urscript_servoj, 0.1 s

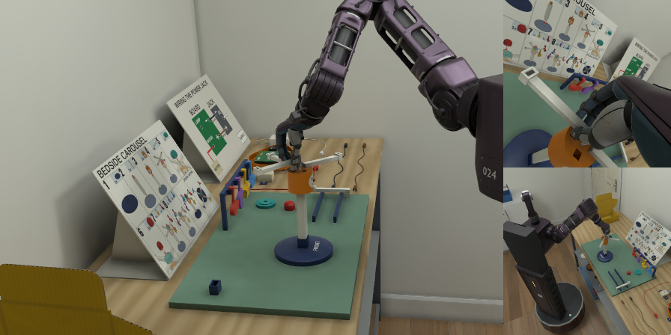R joints -8 136 -9 133 79 -70 132, 348 -394 256, 1 -4 -100, 20 -98 4, 7, tips 13 28 105, 20 48 105, 5 46 105, -8 36 47, -18 35 43. Torso joints 629. Base. Camera 1028 799 730, -41 -85 -34, -88 46 -7
servoj([-0.1347, 2.3753, -0.1554, 2.3255, 1.3772, -1.2153, 2.2953])
rq_move(232)
set_thumb([0.013, 0.028, 0.105])
set_index([0.020, 0.048, 0.105])
set_middle([0.005, 0.046, 0.105])
set_ring([-0.008, 0.036, 0.047])
set_little([-0.018, 0.035, 0.043])
set_torso([0.629])
set_base([0.000, 0.000, 0.0000])

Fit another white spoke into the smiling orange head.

servoj([-0.1496, 2.3708, -0.1525, 2.3312, 1.3631, -1.2155, 2.3121])
rq_move(255)
set_thumb([0.013, 0.043, 0.100])
set_index([0.019, 0.043, 0.103])
set_middle([0.005, 0.039, 0.102])
set_ring([-0.008, 0.035, 0.048])
set_base([0.000, 0.000, -0.0003])
